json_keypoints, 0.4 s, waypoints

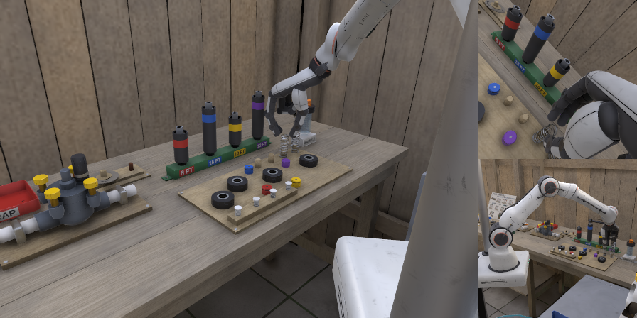R 711 269 876, 0 0 -100, 38 93 0, 27, tips 21 42 177, 33 89 178, 9 92 178, -14 58 94, -30 56 85. Base. Camera -270 280 1218, 90 12 -41, 13 -99 1
{"arm": {"points": [711.3, 269.7, 996.4, 702.6, 247.7, 876.4, 720.4, 291.1, 876.3], "thumb": [21.2, 42.3, 176.6], "index": [33.4, 89.3, 178.3], "middle": [8.7, 91.8, 177.5], "ring": [-13.8, 57.5, 94.2], "little": [-29.9, 55.7, 84.9]}, "base": [0.0, 0.0, 0.000]}

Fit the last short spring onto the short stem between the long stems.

{"arm": {"points": [711.6, 269.5, 984.1, 705.0, 253.9, 864.2, 717.5, 284.5, 864.1], "thumb": [21.3, 48.8, 176.7], "index": [33.4, 79.3, 178.4], "middle": [8.7, 85.0, 177.6], "little": [-29.4, 55.8, 85.1]}, "base": [-0.2, 0.1, 0.000]}
